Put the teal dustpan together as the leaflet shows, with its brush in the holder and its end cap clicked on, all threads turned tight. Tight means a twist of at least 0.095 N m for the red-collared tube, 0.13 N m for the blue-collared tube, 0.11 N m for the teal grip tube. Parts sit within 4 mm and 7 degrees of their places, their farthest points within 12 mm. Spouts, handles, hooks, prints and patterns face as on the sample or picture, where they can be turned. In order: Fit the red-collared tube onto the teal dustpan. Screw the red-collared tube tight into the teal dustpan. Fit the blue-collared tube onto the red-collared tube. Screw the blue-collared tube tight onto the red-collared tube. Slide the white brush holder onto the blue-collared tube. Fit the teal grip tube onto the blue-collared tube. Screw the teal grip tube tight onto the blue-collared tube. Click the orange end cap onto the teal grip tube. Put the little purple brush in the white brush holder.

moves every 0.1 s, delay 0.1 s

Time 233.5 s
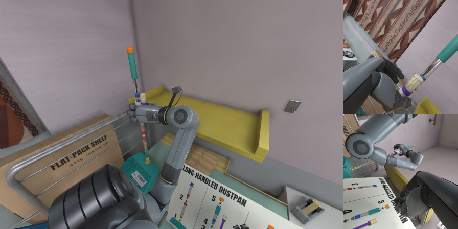C531 R546622279507553585454426550000t515538623i524548624m506550624r487551621e612572174 L467559365460523589592504540045t517484624i526422625m506422625r485422621e484627298 E550531

L501499499
L506498495
L512496489
L517493481
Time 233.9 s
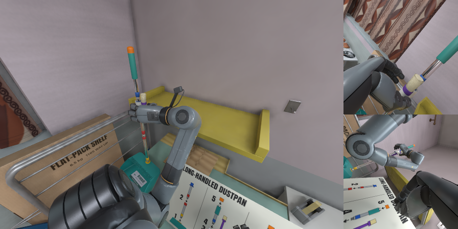C531 R546622279507553585454426550000t515538623i524548624m506550624r487551621e612572174 L470558363460523589592504540045t517484624i526422625m506422625r485422621e486626298 E550531

L522491474
L527491472
L530491474
L530491476
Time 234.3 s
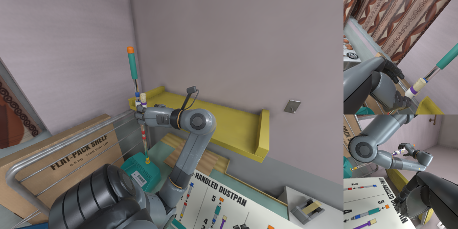C531 R546622279507552585454426550000t515538623i524548624m506550624r487551621e612572174 L481554351460523589592503540045t517484624i526422625m506422625r485422621e492625297 E550531

L528492478
L523494483
L515495488
L507497494
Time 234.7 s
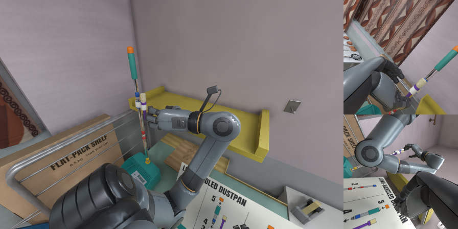C531 R546622279507553585454426550000t515538623i524548624m506550624r487551621e611572174 L491552343460523589591503540045t517484624i526422625m506422625r485422621e499622296 E550531

hold
hold
hold
hold
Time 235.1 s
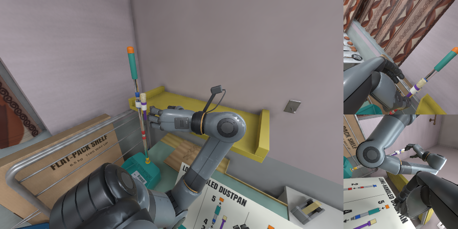C531 R546622279507553585454426550000t515538623i524548624m506550624r487551621e612572174 L491551343460523589592503540045t517484624i526422625m506422625r485422621e500622296 E550531

Rt501501500i501506501m500502500r500502500
Rt500492501i501514502m500510501r499509500
Rt500482501i502522502m500521501r498520500
Rt500480500i502522500m500516500r499516500
Rt501487500i502517499m500515500
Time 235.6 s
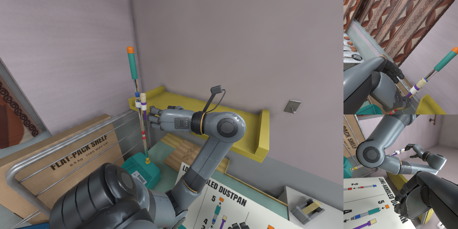C531 R546622279507553585454426550021t515527624i525564626m506564625r486565621e612572174 L491551343460523589592503540045t517484624i526422625m506422625r485422621e500622296 E550531

Ri501508499r499507500
Rm500505500
hold
Rr500502500 L500500500
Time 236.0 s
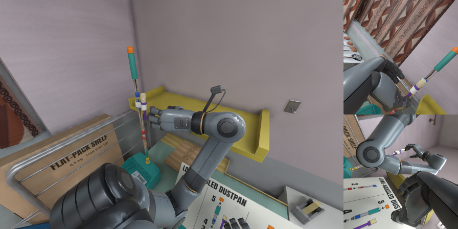C531 R546622279507553585454426550041t516518623i526576625m506575625r485574621e612572174 L491551343460523589592503540045t517484624i526422625m506422625r485422621e500622296 E550531

Rt501501500i500499499
hold
hold
hold
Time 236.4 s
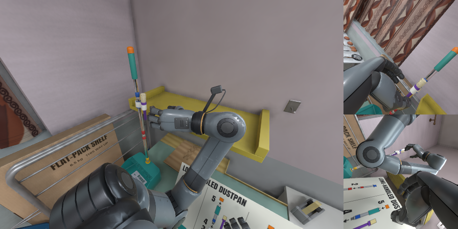C531 R546622279507553585454426550040t517518623i526575624m506575625r485575621e612572174 L491551343460523589592503540045t517484624i526422625m506422625r485422621e500622296 E550531

hold
hold
R499500500
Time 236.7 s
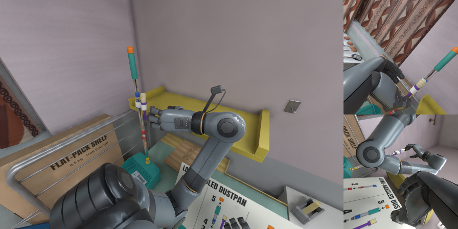C531 R546622279507553585454426550040t517518623i526575624m506575625r485575621e612572174 L491551343460523589592503540045t517484624i526422625m506422625r485422621e500622296 E550531

hold
hold
hold
hold
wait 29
done
